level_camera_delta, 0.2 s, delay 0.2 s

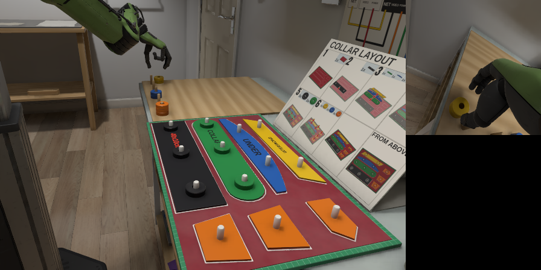R -181 314 1247, 0 100 0, 100 0 8, 49, tips 16 15 125, 24 79 126, 7 79 126, -10 40 66. Base. Camera 397, 2 45 89, 100 -3 0

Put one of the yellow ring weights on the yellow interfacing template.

R505530502500493500501t500500500i500500500m500500500r500500500 B500500500
